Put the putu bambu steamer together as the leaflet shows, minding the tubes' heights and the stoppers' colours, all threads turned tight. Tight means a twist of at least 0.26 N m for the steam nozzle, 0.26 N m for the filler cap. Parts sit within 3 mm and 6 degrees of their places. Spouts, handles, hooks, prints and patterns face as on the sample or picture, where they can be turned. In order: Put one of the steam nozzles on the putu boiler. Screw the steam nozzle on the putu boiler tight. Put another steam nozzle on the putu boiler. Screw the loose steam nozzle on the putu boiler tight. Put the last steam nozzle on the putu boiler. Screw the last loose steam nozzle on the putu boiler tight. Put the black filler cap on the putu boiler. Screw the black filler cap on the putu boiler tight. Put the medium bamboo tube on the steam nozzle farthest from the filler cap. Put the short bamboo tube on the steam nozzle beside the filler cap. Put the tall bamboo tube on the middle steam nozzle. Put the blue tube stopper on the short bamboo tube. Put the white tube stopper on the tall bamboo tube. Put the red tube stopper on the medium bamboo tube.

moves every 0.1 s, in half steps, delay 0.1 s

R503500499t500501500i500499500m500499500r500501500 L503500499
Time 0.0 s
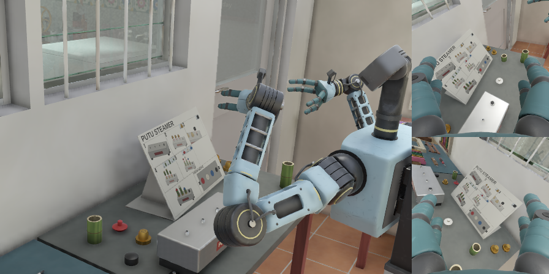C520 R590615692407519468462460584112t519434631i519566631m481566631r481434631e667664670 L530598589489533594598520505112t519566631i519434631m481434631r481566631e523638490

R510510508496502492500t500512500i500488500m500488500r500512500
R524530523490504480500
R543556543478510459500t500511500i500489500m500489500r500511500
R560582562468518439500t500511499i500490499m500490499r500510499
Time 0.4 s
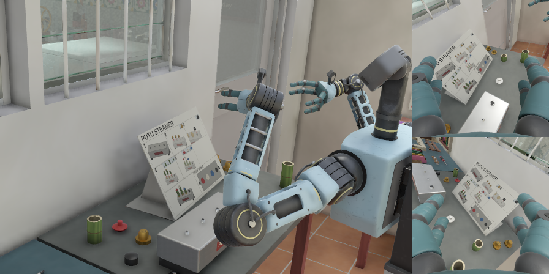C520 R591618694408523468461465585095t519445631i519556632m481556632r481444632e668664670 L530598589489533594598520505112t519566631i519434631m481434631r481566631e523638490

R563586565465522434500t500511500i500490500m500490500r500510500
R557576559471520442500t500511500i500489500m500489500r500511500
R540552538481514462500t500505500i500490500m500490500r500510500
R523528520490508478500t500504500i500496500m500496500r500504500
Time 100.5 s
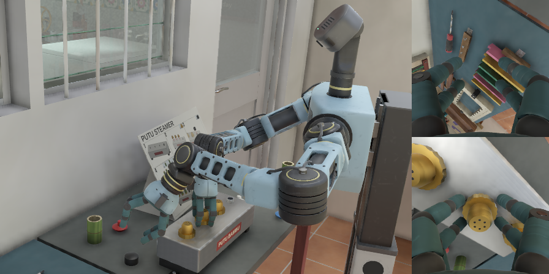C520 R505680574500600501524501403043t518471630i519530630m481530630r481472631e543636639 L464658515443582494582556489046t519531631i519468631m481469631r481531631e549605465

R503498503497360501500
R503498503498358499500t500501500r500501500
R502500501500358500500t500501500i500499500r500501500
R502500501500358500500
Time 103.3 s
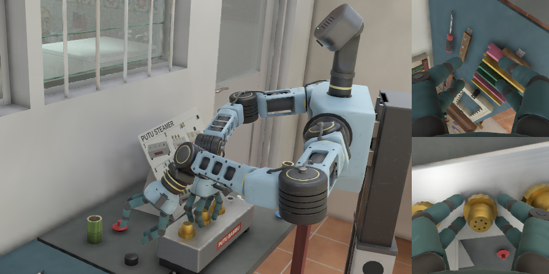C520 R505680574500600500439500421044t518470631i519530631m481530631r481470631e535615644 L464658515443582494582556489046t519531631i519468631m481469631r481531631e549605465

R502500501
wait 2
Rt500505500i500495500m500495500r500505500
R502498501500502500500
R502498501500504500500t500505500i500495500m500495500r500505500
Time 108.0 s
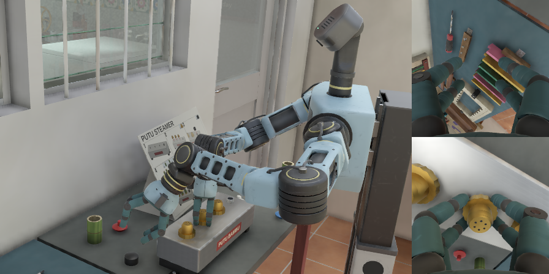C520 R505681574500600500492500400029t520477630i519522631m481523631r481477631e544637639 L464658515443582494582556489046t519531631i519468631m481469631r481531631e549605465

R502494501500472500500t500495500i500506500m500506500r500494500
R501496503500430500500t499494500i500507500m500507500r500494500
R503498503500390500500t499494500i500505500m500504500r500496500
R503500503500366500500t499498501
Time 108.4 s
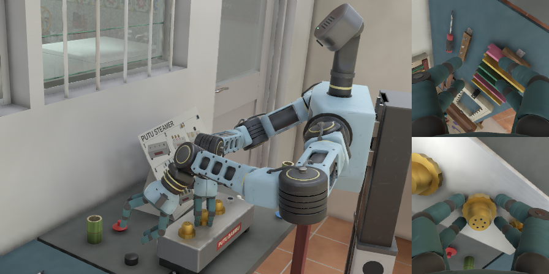C520 R505680574500600500513500401041t519471630i519528631m481529631r481471631e543636639 L464658515443582494582556489046t519531631i519468631m481469631r481531631e549605465

R504498501500358500500
R501498503500356500500e487478506
R501498503500354500500
R501498503500354500500
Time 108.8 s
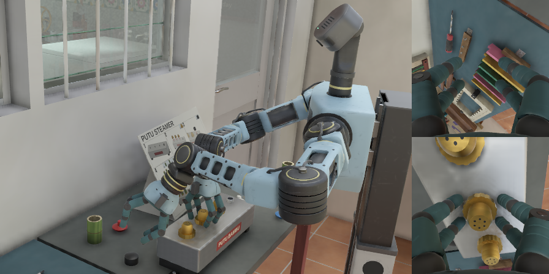C520 R505680574500600500579500439044t519470631i519530631m481530631r481470631e541632641 L464658515443582494582556489046t519531631i519468631m481469631r481531631e549605465

R504498501500354500500
R504500501500354500500
R502500501500354500500
R501500503500354500500
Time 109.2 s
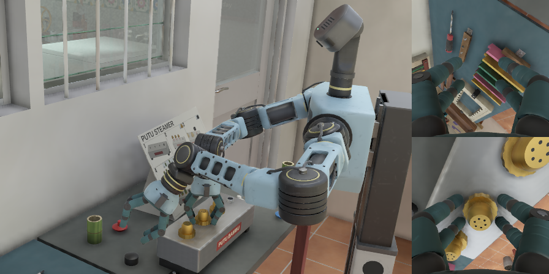C520 R505680574500600500597500526044t519470631i519530631m481530631r481470631e539627643 L464658515443582494582556489046t519531631i519468631m481469631r481531631e549605465

R501498503498354499500
R503498503498354499500
R504498501497354501500
R504498501499354502500
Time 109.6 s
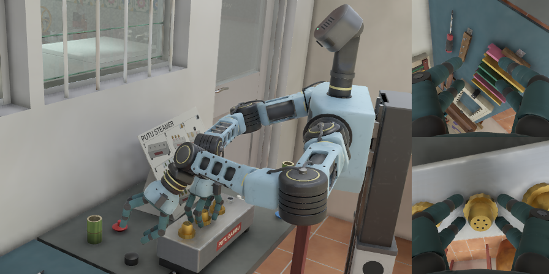C520 R505680574500600500548500588044t519470631i519530631m481530631r481470631e537623644 L464658515443582494582556489046t519531631i519468631m481469631r481531631e549605465

R502498501499354502500e498490499
R501498503500354500500
R502498501500354500500
R504498501500354500500
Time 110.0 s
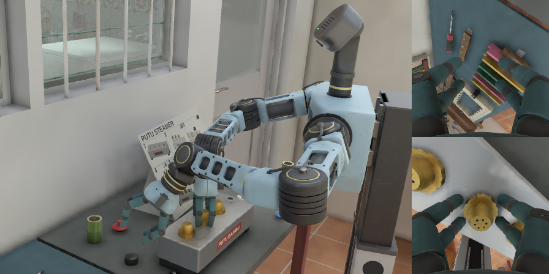C520 R505680574500600500479500598044t519470631i519530631m481530631r481470631e537622644 L464658515443582494582556489046t519531631i519468631m481469631r481531631e549605465

R504498501500354500500
R503498503500354500500
R501498503500354500500
R501500503500354500500
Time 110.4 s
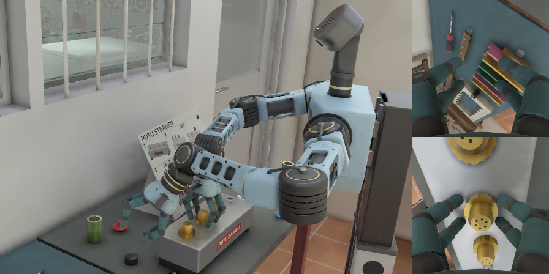C520 R505680574500600500410500543044t519470631i519530631m481530631r481470631e536618644 L464658515443582494582556489046t519531631i519468631m481469631r481531631e549605465

R502500501500354500500
R502500501498354499500
R502498501498354499500
R502498501500354500500
